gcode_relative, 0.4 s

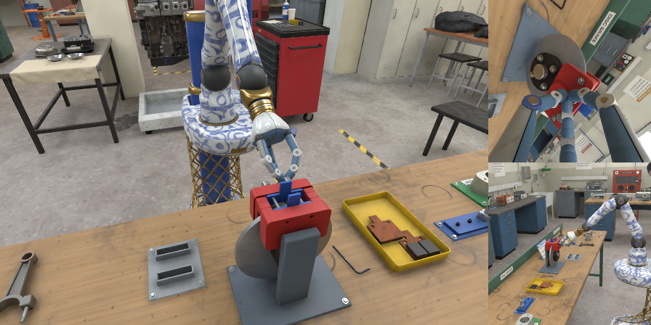R 656 24 239, 82 4 -58, 58 2 82, 2, tips 0 -13 147, 9 1 143, -4 -3 145. Base. Camera 1099 -190 608, -79 22 -56, 28 96 -1

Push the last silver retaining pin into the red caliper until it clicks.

G91 G1 X2.7 Y0.0 Z0.1 A0.0 B0.0 C0.0 S0.0
M100 (middle) -1.0 1.0 -0.4
